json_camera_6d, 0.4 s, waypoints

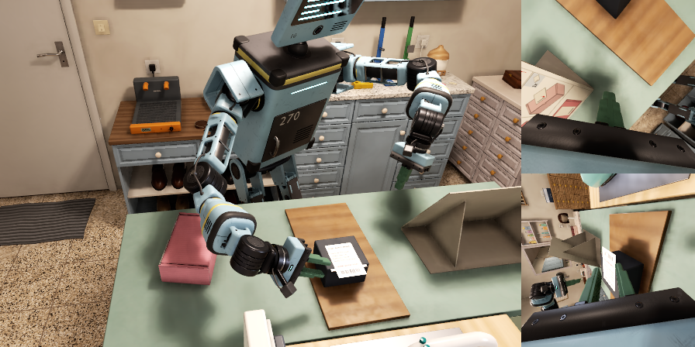R 151 233 957, 85 25 47, -40 88 27, 26. L 428 35 1190, -22 88 42, -62 -46 64, 0. Base. Camera 870, 2 -82 -57
{"right": {"position": [0.151, 0.233, 0.957], "rotation": [0.345, 0.414, -0.842, -0.401, 0.876, 0.267], "gripper": 0.026}, "left": {"position": [0.428, 0.035, 1.190], "rotation": [-0.755, 0.116, -0.646, -0.617, -0.462, 0.637], "gripper": 0.000}, "base": [0.000, 0.000, 0.000]}

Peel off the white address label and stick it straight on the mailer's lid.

{"right": {"position": [0.173, 0.257, 0.982], "rotation": [0.285, 0.407, -0.868, -0.048, 0.910, 0.411], "gripper": 0.026}, "left": {"position": [0.428, 0.035, 1.190], "rotation": [-0.754, 0.116, -0.646, -0.617, -0.462, 0.637], "gripper": 0.000}, "base": [0.000, 0.000, 0.000]}
